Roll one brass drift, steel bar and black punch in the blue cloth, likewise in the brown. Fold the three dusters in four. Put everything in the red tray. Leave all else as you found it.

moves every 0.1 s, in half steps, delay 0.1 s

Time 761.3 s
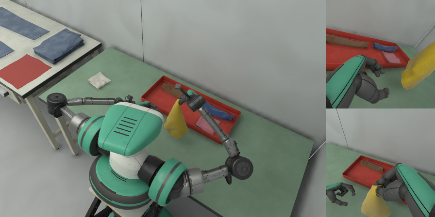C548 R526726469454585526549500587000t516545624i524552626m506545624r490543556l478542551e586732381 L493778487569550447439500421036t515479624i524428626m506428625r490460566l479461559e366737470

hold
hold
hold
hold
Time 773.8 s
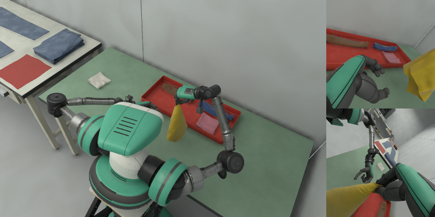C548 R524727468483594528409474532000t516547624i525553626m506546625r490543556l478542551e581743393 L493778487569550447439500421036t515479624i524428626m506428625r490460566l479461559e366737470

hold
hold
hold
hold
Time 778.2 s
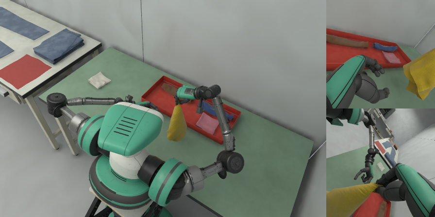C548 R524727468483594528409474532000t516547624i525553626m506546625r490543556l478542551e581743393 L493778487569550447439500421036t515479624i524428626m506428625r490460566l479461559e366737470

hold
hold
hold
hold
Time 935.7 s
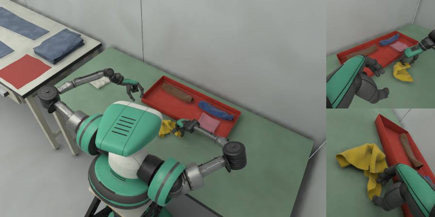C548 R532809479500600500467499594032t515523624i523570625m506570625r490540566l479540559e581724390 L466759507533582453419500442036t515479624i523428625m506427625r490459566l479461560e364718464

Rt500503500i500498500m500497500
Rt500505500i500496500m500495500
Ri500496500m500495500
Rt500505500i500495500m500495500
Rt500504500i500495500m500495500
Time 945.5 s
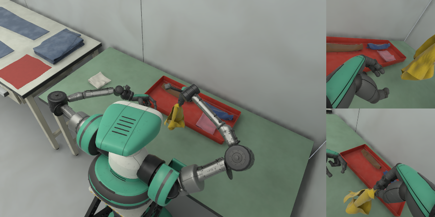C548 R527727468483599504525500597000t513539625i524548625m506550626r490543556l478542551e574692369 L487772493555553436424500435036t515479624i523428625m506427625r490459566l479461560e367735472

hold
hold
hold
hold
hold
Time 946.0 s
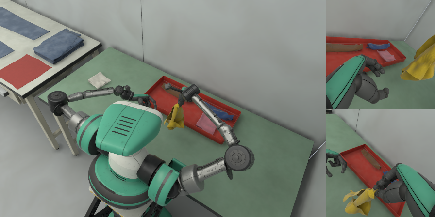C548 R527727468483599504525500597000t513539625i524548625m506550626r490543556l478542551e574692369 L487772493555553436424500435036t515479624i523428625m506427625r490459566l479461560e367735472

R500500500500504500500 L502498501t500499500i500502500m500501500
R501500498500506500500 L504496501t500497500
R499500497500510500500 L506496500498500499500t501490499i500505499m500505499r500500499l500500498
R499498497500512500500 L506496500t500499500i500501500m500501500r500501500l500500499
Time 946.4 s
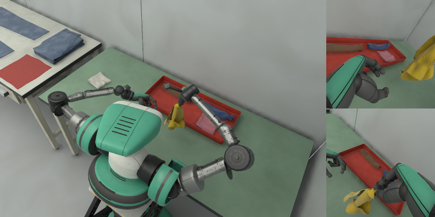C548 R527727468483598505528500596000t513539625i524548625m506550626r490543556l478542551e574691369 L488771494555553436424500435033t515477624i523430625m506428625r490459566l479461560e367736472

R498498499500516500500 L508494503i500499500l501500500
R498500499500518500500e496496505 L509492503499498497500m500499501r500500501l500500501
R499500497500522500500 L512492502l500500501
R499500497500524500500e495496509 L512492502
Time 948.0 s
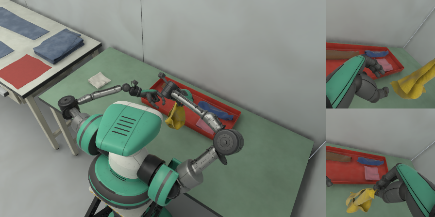C548 R526727467492598516589500545000t514540625i524548625m506549626r490543556l478542551e564683380 L501763497561547436427500431032t515477624i524430625m506430626r490460566l479461560e376750478

R496500499500536500500 L520486505
R499500497500536500500 L520488505498498499500
R499500497500536500500 L520488505498498499500
R499500497500536500500 L518488504497498497500
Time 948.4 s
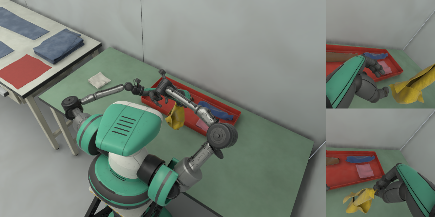C548 R526727466496598518598500521000t514540625i524548625m506549625r490543556l478542551e558680385 L505761498562545436428500431032t515477624i524430625m506430626r490460566l479461560e379753480

R496500499498534499500e470488519 L518488504497498497500
R496498499497530501500 L515490505
R498498499499528502500e470484509 L513490504499498497500
R499500497500526500500 L514490503
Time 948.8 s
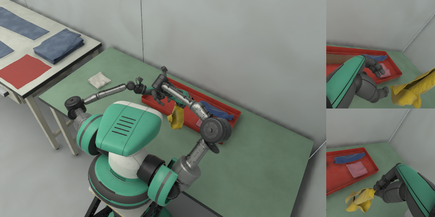C548 R526727466500599517600500498000t514540625i524548625m506548625r490543556l478542551e552678390 L509759499563543436429500430032t515477624i524430625m506430626r490460566l479461560e383755482

R499500497500522500500 L512490502
R499500497500520500500 L510492501498498499500
R500500500500516500500 L509496503
R500498500500514500500 L508496503
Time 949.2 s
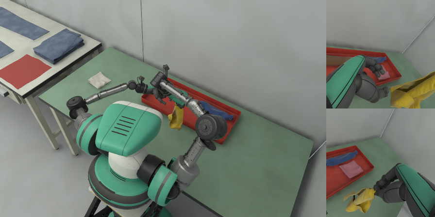C548 R526727466503598517598500483000t514540625i524548625m506548625r490543556l478542551e548676391 L511757500565541436430500429032t515477624i524430625m506430626r490460566l479461560e385756483

R498500499500512500500 L506496502
R499500497500510500500 L504496499
hold
L500498500
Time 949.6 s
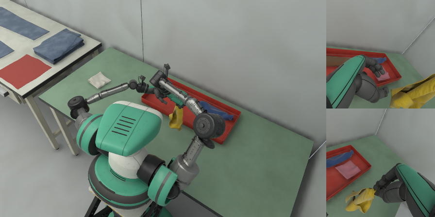C548 R526727466504598517597500475000t514540625i524548625m506548625r490543556l478542551e546676393 L512756500565541436430500429032t515477624i524430625m506430626r490460566l479461560e386757484

hold
hold
hold
hold
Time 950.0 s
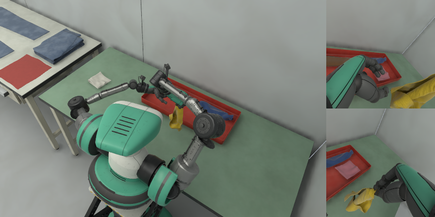C548 R526727466504598517597500475000t514540625i524548625m506548625r490543556l478542551e546676393 L512756500565541436430500429032t515477624i524430625m506430626r490460566l479461560e386756484

hold
hold
hold
hold
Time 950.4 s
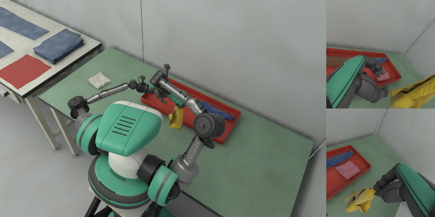C548 R526727466504598517597500475000t514540625i524548625m506548625r490543556l478542551e546676393 L512756500565541436430500429032t515477624i524430625m506430626r490460566l479461560e386756484

hold
hold
hold
hold
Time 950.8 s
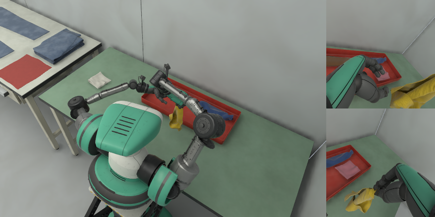C548 R526727466504598517597500475000t514540625i524548625m506548625r490543556l478542551e546676393 L512756500565541436430500429032t515477624i524430625m506430626r490460566l479461560e386756484

hold
hold
hold
hold
hold
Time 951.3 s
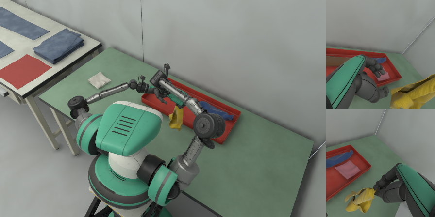C548 R526727466504598517597500475000t514540625i524548625m506548625r490543556l478542551e546676393 L512756500565541436430500429032t515477624i524430625m506430626r490460566l479461560e386756484

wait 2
L502500494500498500500t500501500i500499500m500499499
L502502488500496500500
L504506482500494500500m500499500
L506508477502492501500
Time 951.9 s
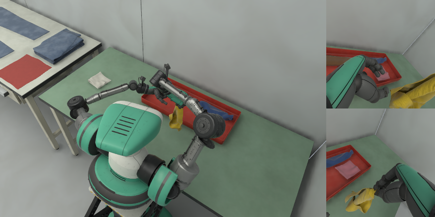C548 R526727466504598517597500475000t514540625i524548625m506548625r490543556l478542551e546676393 L513757499566541437431500428033t515477624i524429625m506429625r490460566l479461560e386756484

L506508475501490503500
L509508473501490503500
L511510474501490503500
L513510475502490501500
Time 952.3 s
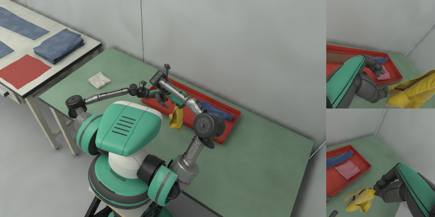C548 R526727466504598517597500475000t514540625i524548625m506548625r490543556l478542551e546676393 L514759494569543442436500423034t515477624i524429625m506428625r490460566l479461560e384754483

L514510477502492501500
L515508480502494501500
L517510480
L519510481500498500500
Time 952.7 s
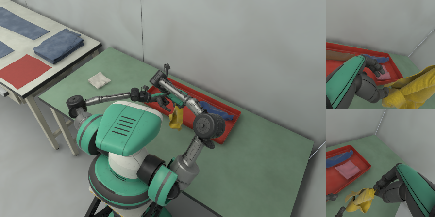C548 R526727466504598517597500475000t514540625i524548625m506548625r490543556l478542551e546676393 L517761490572544446440500420034t515477624i524429625m506428625r490460566l479461560e385755483

L521512482
L522512484
L522512484
L522512486
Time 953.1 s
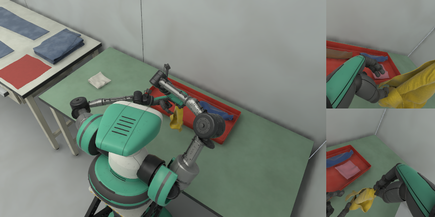C548 R526727466504598517597500475000t514540625i524548625m506548625r490543556l478542551e546676393 L522763486572544447440500420034t515477624i524429625m506428625r490460566l479461560e388758484

L516510489
L511508493
L505504497
hold
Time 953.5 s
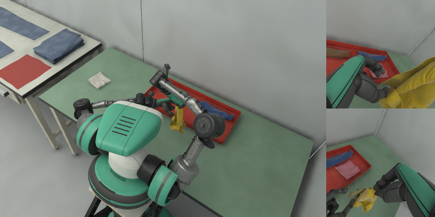C548 R526727466504598517597500475000t514540625i524548625m506548625r490543556l478542551e546676393 L525765484572544447440500420034t515477624i524429625m506428625r490460566l479461560e392762485

hold
hold
hold
hold
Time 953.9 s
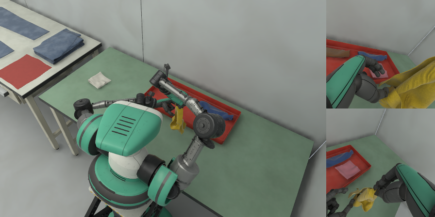C548 R526727466504598517597500475000t514540625i524548625m506548625r490543556l478542551e546676393 L525765484572544447440500420034t515477624i524429625m506428625r490460566l479461560e392762485

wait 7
L503500497t500496500i500504500m500505500
L508500494
L511500493i500501500m500502500
L511502493t501486497i499506499m500506498r500500498l500500498
L511502491t500499500i500501500m500501500r499500500l501500500
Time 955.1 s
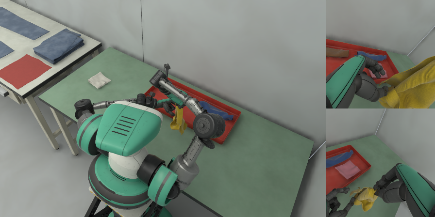C548 R526727466504598517597500475000t514540625i524548625m506548625r490543556l478542551e546676393 L526766483572544447440500420026t515474624i524432625m506433625r490460566l479461560e393763485

L511502491t501492498i500505499m500506498r500500499l500500499
L511500493t500506502i501499501m500498501r500500501l500500501
L508500494
L506500496
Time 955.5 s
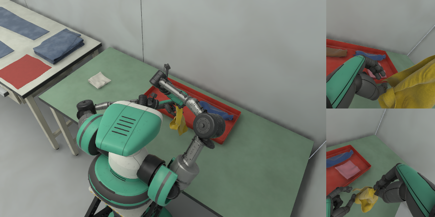C548 R526727466504598517597500475000t514540625i524548625m506548625r490543556l478542551e546676393 L528766482572544446440500420016t516467623i524436625m506437624r490460565l478461559e396765485

Li500499500
hold
hold
hold
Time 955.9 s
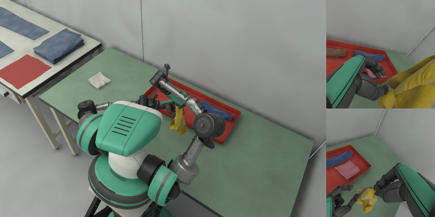C548 R526727466504598517597500475000t514540625i524548625m506548625r490543556l478542551e546676393 L529766481572544447440500420024t515473625i524434626m506434625r490460566l478461560e397766485

hold
hold
hold
hold
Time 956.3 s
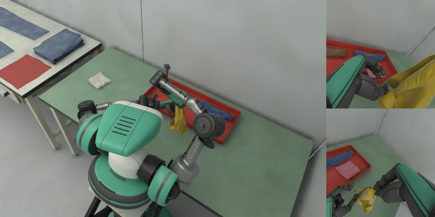C548 R526727466504598517597500475000t514540625i524548625m506548625r490543556l478542551e546676393 L529766481572544447440500420024t515473625i524434626m506434625r490460566l478461560e397766485

hold
hold
hold
hold
hold
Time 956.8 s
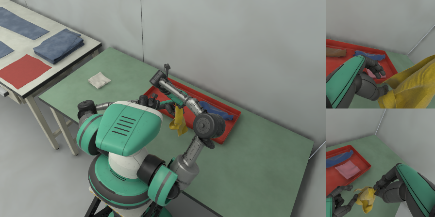C548 R526727466504598517597500475000t514540625i524548625m506548625r490543556l478542551e546676393 L529766481572544447440500420024t515473625i524434626m506434625r490460566l478461560e397766485

hold
hold
L501500503
L503500505
L504500506
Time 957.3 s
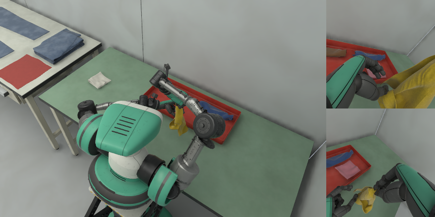C548 R526727466504598517597500475000t514540625i524548625m506548625r490543556l478542551e546676393 L529766482572544447440500420024t515473625i524434626m506434625r490460566l478461560e397766485

L506500506
L506502508
L506502508
L506500508
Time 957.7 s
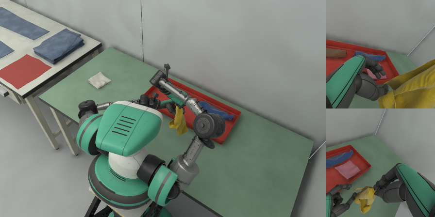C548 R526727466504598517597500475000t514540625i524548625m506548625r490543556l478542551e546676393 L530767483572544446440500420024t515473625i524434626m506434625r490460566l478461560e398766486

L504498506
L503500503
hold
hold
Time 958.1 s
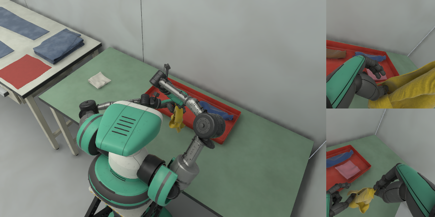C548 R526727466504598517597500475000t514540625i524548625m506548625r490543556l478542551e546676393 L531767484572544446440500420024t515473625i524434626m506434625r490460566l478461560e399766486

hold
hold
hold
hold
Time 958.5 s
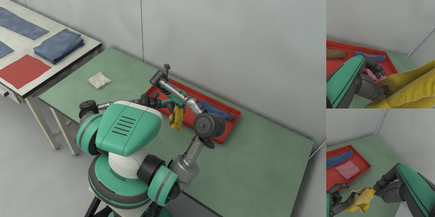C548 R526727466504598517597500475000t514540625i524548625m506548625r490543556l478542551e546676393 L531767484572544447440500420024t515473625i524434626m506434625r490460566l478461560e399766486

hold
hold
hold
hold
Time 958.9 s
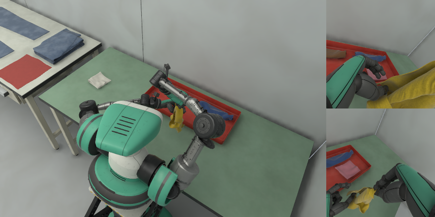C548 R526727466504598517597500475000t514540625i524548625m506548625r490543556l478542551e546676393 L531767484572544447440500420024t515473625i524434626m506434625r490460566l478461560e399766486

hold
hold
hold
hold
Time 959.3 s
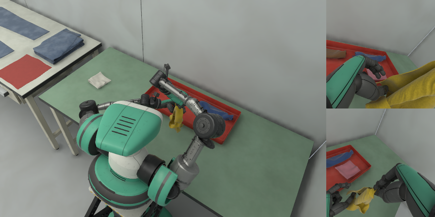C548 R526727466504598517597500475000t514540625i524548625m506548625r490543556l478542551e546676393 L531767484572544447440500420024t515473625i524434626m506434625r490460566l478461560e399766486

hold
hold
hold
hold
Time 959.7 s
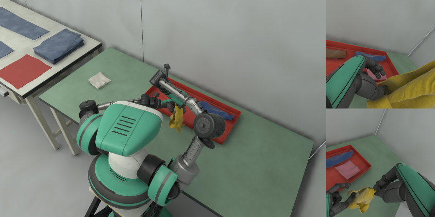C548 R526727466504598517597500475000t514540625i524548625m506548625r490543556l478542551e546676393 L531767484572544447440500420024t515473625i524434626m506434625r490460566l478461560e399766486

hold
hold
hold
hold
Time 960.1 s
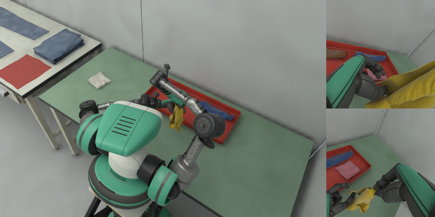C548 R526727466504598517597500475000t514540625i524548625m506548625r490543556l478542551e546676393 L531767484572544447440500420024t515473625i524434626m506434625r490460566l478461560e399766486

hold
hold
hold
hold
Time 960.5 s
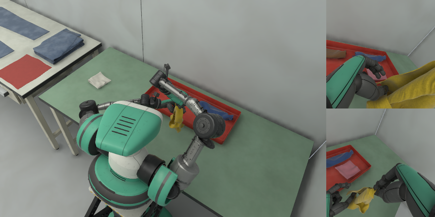C548 R526727466504598517597500475000t514540625i524548625m506548625r490543556l478542551e546676393 L531767484572544447440500420024t515473625i524434626m506434625r490460566l478461560e399766486

hold
L499498497t500493500i500506500m500505500
L496498494
L496500494t500493500i500506500m500505500
L496500494t500494500i500506500m500505500
